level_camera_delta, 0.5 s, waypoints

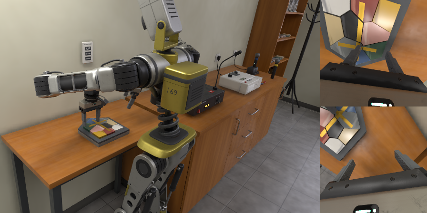R -121 564 1283, -32 94 11, -27 -20 94, 110. L -283 636 1130, -1 100 -1, -65 -1 -76, 68. Base. Camera 1502, 5 41 91, 99 -11 0

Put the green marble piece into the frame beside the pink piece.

R500500500 L467471460510500513541 B500500500
